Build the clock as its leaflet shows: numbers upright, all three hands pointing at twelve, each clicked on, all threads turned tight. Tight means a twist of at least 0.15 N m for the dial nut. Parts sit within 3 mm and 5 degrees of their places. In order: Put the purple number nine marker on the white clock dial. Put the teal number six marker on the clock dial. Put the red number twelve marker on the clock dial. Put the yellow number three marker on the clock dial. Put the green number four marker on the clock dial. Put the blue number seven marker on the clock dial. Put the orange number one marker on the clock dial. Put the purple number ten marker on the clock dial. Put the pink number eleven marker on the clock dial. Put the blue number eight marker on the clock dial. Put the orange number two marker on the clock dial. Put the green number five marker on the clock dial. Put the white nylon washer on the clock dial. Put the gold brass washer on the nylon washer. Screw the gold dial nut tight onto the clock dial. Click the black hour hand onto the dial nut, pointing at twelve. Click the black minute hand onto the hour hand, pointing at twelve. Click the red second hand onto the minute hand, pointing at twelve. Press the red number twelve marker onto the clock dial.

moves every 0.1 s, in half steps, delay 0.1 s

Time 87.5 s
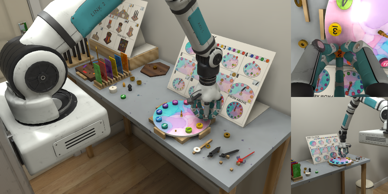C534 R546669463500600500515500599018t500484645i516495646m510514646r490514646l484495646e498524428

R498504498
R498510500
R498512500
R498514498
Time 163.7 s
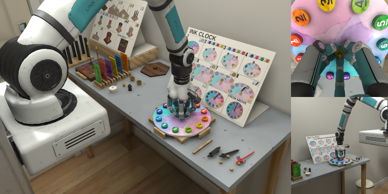C534 R524671471500600500420500560016t500484647i515495647m509514647r492513647l486496646e488520435

R498500498500606498500
R498500498500606498500
R498500498502608500500
R498500498502608500500
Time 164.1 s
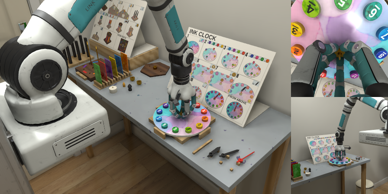C534 R524671471500600500488500599016t500484647i515494646m510513646r492514647l485496646e488520435

R498500500500606500500i479510485r511479485l521505486
R498500500500606500500
R500500500500606500500i479512485r509478485l522503486
R500500498500606500500
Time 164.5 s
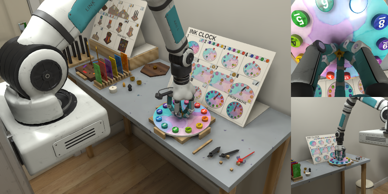C534 R524671471500600499562500578016t500484646i514493646m510512646r493514646l485497646e488520435

R500500498502608500500
R498500500502608498500i480513486m486484487r508477486l522503486
R498500500500606498500
R500500500500606500500
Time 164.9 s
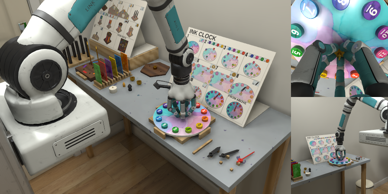C534 R524671471500600499599500510016t500484646i514494646m509513646r492514647l485496646e488520436

R500500498500606500500i480513486r508476485l523502486
R500500498502606500500
R500500498502600500500
R498500498500590500500
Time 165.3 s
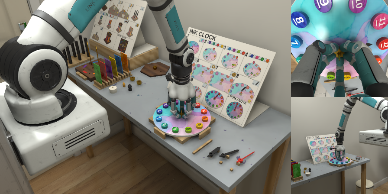C534 R524671471500600500578500438016t500484646i515495646m509513646r492513647l485495646e488520435

R498500500500584498500
R500500500500582498500
R500500498500580500500m489481487r509477485l522506486
R500500498500580500500
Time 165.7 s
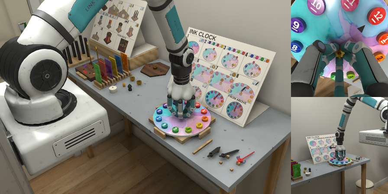C534 R524671471500600500528500404016t500484646i515496646m508514646r490513647l486494646e488520435

R500500498500580500500i479510486m490480487l521508486
R500500498500580500500
R500500498500582500500
R500500500500582498500
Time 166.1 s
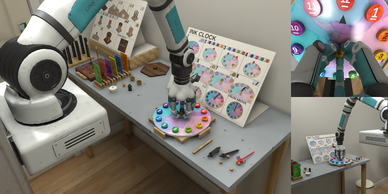C534 R524671471499600500469499405016t500484646i514494646m510512646r492514647l485497646e488520435

R500500500500560498500i481513486r506475485l523503486
R500500500500528500500i481515486m486484487r505474485l523501486
Ri482517486m484485487r504473485l523499486
hold
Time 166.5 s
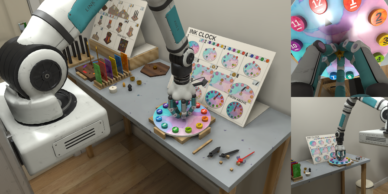C534 R524671471499600499445499417016t500484646i514492646m512511646r493515647l485498646e488520435

R500498498i482518486r504473485l524499486
Ri482519485m484485486r504473484l524499486
Rm483485486r510479485l524498486
R498498498r516486487
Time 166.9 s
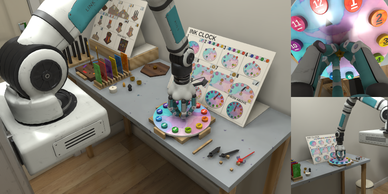C534 R524671472500600500445500416015t500487645i514497646m510515647r484499642l489491645e488520435

Rt500512493i481513486m484481485r520498492l518509487
Rt500511493i485510489m486479485r518499494l513515489
Rt500510494i485508490m487480486r515498494l513513489
Rt500504497i493504496m493490494r505497497l506507496
R493502495t500499500i500499500m500499500r498499500l498501500
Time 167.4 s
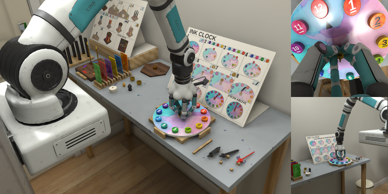C534 R525671472500600500445500417013t500489644i512499645m509516647r486497640l492488644e488520435

Rt500498500i501500500m500500499r497500500l497501501
Rm500501500r497501500l497502500
Rt500499499i500501499m500501499r498501499l498503499
Rt500498499i501501499m500502500r499501499l498503499
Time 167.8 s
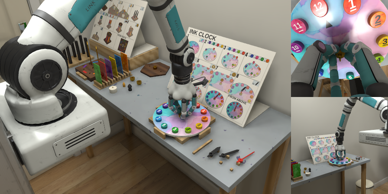C534 R524671472500600500445500417018t500487644i515496646m511517647r482498641l487485646e488520435

Rt500494500i505500499m502505500r497505501l495502500
Rt500492501i508498499m504506500r497510503l492503501
Rt500492502i508497500m504506500r500514505l492503502
Rt500495502m504505500r501512504l493505501
